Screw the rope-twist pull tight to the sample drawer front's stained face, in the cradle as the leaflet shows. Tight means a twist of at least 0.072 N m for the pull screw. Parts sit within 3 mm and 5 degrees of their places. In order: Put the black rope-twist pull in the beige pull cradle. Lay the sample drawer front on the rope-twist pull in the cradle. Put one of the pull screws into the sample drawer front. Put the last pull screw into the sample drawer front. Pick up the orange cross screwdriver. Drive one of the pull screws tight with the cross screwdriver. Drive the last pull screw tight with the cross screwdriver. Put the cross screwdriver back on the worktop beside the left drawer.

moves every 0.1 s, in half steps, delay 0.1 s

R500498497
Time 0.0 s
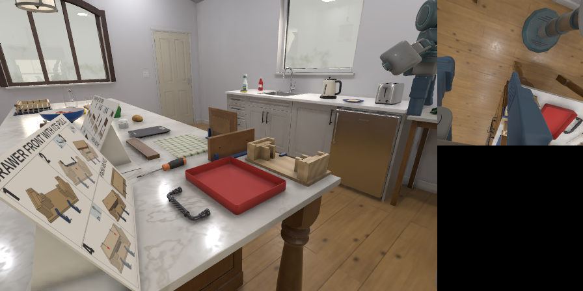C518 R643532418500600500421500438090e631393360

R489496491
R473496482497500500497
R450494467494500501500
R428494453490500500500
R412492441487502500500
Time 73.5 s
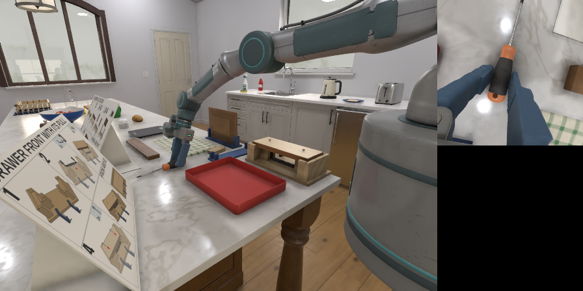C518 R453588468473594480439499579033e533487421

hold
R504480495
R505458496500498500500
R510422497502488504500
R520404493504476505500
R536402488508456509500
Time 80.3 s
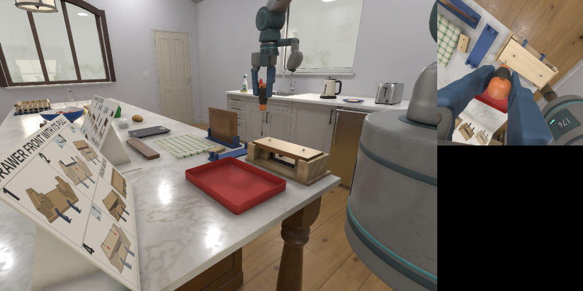C518 R548523471501600500586500449031e578397405

R545502503501468497500
R522500499499484498500
hold
R499498498500500500500
R499496496501500502500
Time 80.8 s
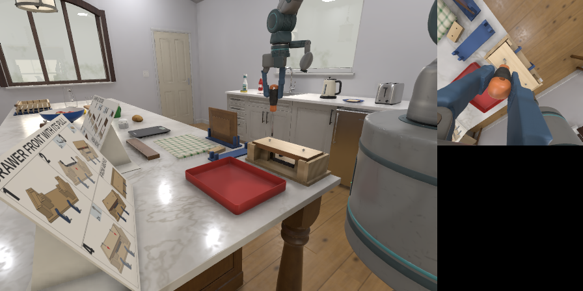C518 R557524472502600500595498467031e582396406

hold
hold
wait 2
R497498497
R492498496
R490498497
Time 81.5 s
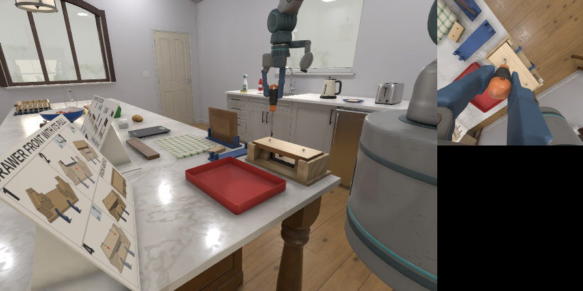C518 R556524472501600500595499467031e583396406

R490502497
R495506498499500503500
R499508496
R501506497
R501506497
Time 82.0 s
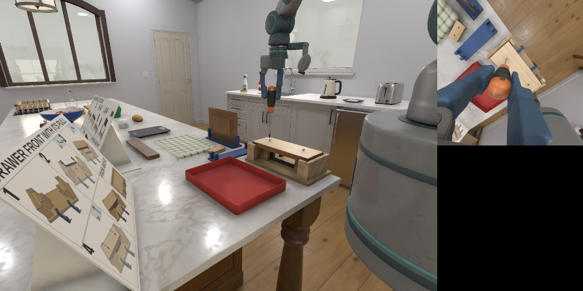C518 R555526472500600500595500468031e582397407

R501508497
R501508496
R499498498
R499496496
hold
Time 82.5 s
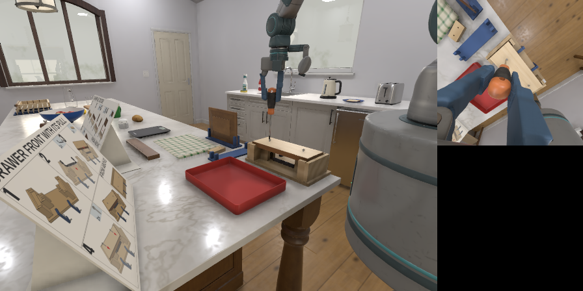C518 R555527472500600500595500468031e581398408

R501498496
hold
hold
R503498497
R499500496499506498500
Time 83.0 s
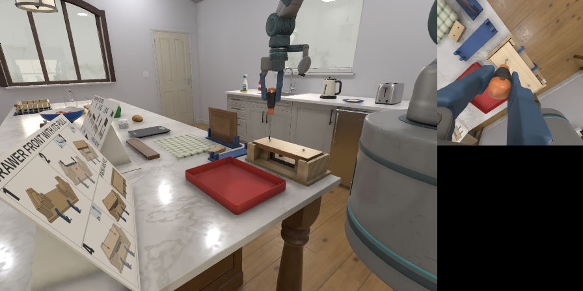C518 R555527472500600500595500468031e581398408

R497500492499534498500
R494500489499562498500
R496500486500578500500
R494500487500582500500
R491500487500584500500
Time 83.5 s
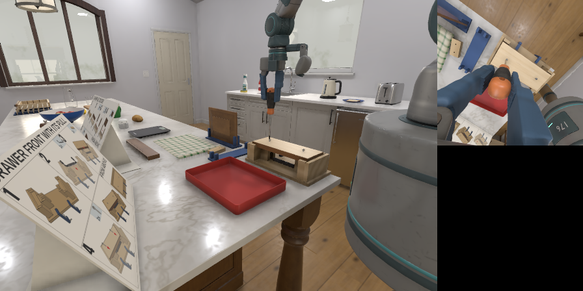C518 R554527471500600500577500436031e581397407

R488500489498584499500
R488498490500582500500
R488496493499582502500
R487496494499582502500
R488498499498582502500
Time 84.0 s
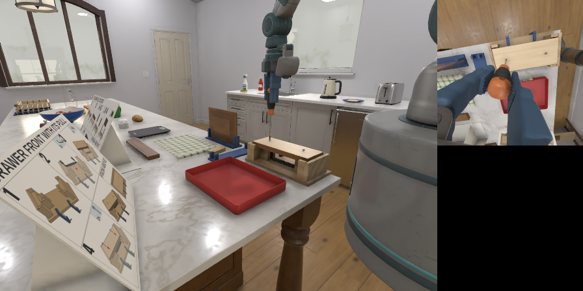C518 R551528469501600501512501401031e580397406

R490498500498580502500
R490498502498584502500
R486498503500596500500
R485498506500610500500
R489498511498618501500
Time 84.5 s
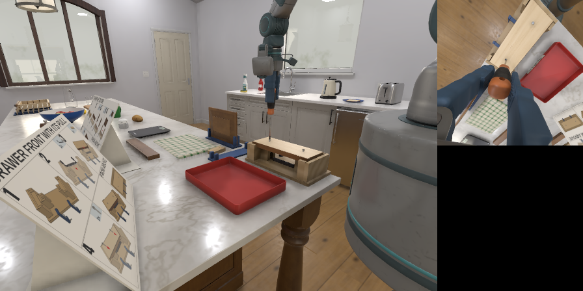C518 R548527471500600500439500421031e578398407

R494498510500618503500
R498500512501618503500
R499500512502620501500
R501500514500620500500
R508500513500618502500
